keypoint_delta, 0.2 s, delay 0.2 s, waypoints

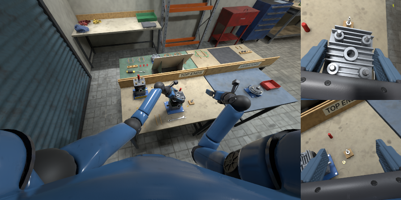R 437 529 419, 12 62 78, 99 0 -16, 94. L 227 666 492, 75 65 15, 20 0 -98, 87. Base. Head 0 56. Camera 852, 0 83 56, 100 0 0

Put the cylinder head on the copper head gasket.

R499500501497501500498500502 L498498499501501494498501506 B500500500 E500500
